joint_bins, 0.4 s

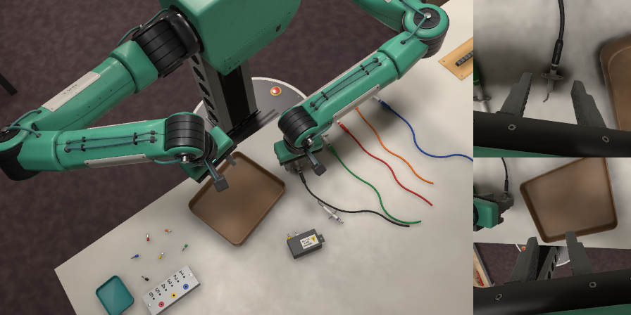R joints 142 76 -121 127 119 -88 50, 408 -323 1036, 1 23 -97, 0 -97 -23, 34. L joints 88 1 -95 97 90 -86 76, 438 -132 839, -5 2 -100, -36 -93 0, 50. Torso joints 535. Camera 859 -491 1983, -42 19 -89, 63 77 -13

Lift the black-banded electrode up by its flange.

128 128 128 128 128 128 128 78 122 127 123 127 121 132 127 115 128
